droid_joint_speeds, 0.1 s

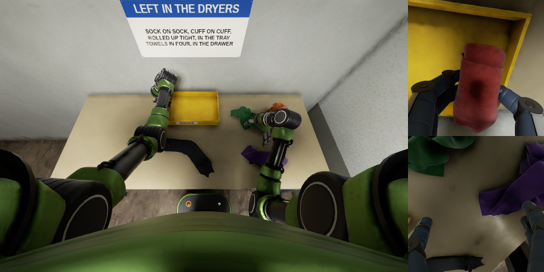R joints 16 -1 122 31 -94 136, 467 -275 973, 0 0 -100, -79 -61 0, 126, tips 0 -75 145, 12 74 147, -12 74 146. L joints -4 38 56 -41 -92 -85, 707 254 923, 10 1 -100, -3 100 0, 23, tips 0 21 146, 12 -19 147, -12 -19 147. Torso joints 688. Base. Head 0 63. Camera 98 0 1674, 45 0 -89, 0 -100 0

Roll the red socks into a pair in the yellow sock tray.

[0.00, 0.00, 0.00, 0.00, 0.00, 0.00, 0.00, 0.000, 0.000, 0.000, 0.000, 0.000, 0.000, 0.000, 0.000, 0.000, -0.07, 0.04, -0.20, 0.00, 0.08, 0.16, 0.84, 0.000, 0.000, 0.000, 0.000, 0.000, 0.000, 0.000, 0.000, 0.000, 0.000, 0.000, 0.000, 0.00, 0.00, 0.00]
